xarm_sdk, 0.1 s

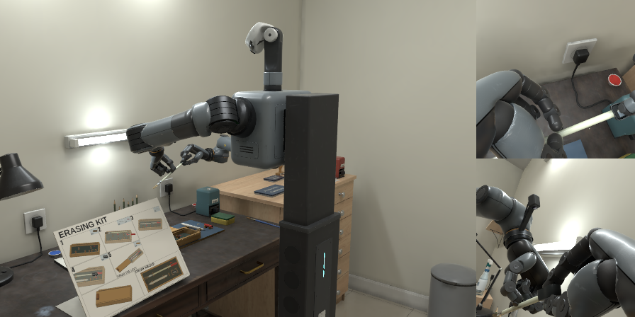R 629 -122 290, 0 88 -48, 38 44 81, 0, tips 14 36 123, 24 52 124, 6 44 68, -13 41 60. L 625 -43 248, -34 -58 -74, -91 1 41, 0, tips 17 -35 108, 24 -52 109, 6 -45 63, -14 -43 56. Base. Camera -901 1301 696, 64 -75 -19, -76 -65 0
right.set_servo_cartesian([628.8, -122.3, 289.5, 120.3, -19.6, 168.6])
right.set_gripper_position(0)
right.move_thumb(14.4, 36.0, 122.7)
right.move_index(24.0, 52.5, 124.0)
right.move_middle(5.6, 44.2, 68.2)
right.move_ring(-13.3, 40.6, 60.1)
left.set_servo_cartesian([624.6, -42.9, 247.7, 150.7, -32.4, -74.2])
left.set_gripper_position(0)
left.move_thumb(17.3, -34.6, 107.9)
left.move_index(24.3, -51.8, 109.3)
left.move_middle(5.6, -44.8, 63.4)
left.move_ring(-13.6, -42.7, 55.8)
base.move(0.0, 0.0, 0.0)

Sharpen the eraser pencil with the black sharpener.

right.set_servo_cartesian([626.5, -123.2, 289.2, 128.4, -41.4, 151.6])
right.move_thumb(19.1, 50.1, 117.8)
right.move_index(23.1, 39.7, 118.1)
right.move_middle(5.6, 44.2, 65.7)
right.move_ring(-13.3, 41.6, 57.5)
left.set_servo_cartesian([623.2, -45.3, 249.7, 150.9, -32.5, -74.3])
left.set_gripper_position(4)
left.move_thumb(18.9, -44.1, 103.4)
left.move_index(23.4, -42.3, 103.2)
left.move_middle(5.6, -44.9, 63.3)
left.move_ring(-13.6, -42.7, 56.8)
base.move(0.1, 0.0, 0.0)
